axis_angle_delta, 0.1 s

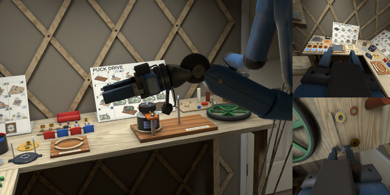R 278 -670 34, 0 0 -100, 48 -88 0, 30. L 482 402 344, 89 41 -20, 42 -91 0, 56. Base. Camera 135 1076 531, 33 -91 -26, -94 -33 -7

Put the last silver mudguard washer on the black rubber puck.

right position: 0.0 0.0 -0.3
left position: 0.0 0.0 0.0
base: 0.0 0.0 0.0
